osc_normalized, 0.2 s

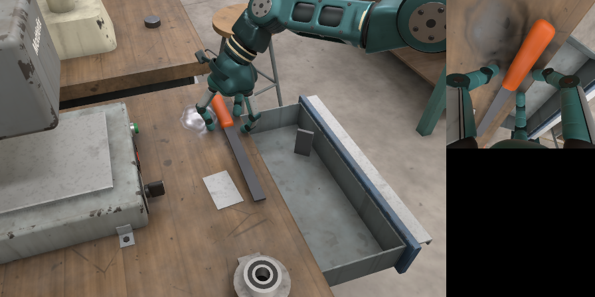R 515 395 15, 0 0 -100, -2 -100 0, 58, tips 0 -49 152, 27 16 151, -27 15 152. Camera -62 574 530, 69 -18 -71, -29 -96 -3

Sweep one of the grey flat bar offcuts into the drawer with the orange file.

[0.000, -0.001, 0.043, 0.000, 0.000, 0.000, -0.14, 0.000, -0.002, 0.004, 0.056, 0.032, -0.001, -0.053, 0.028, 0.001]
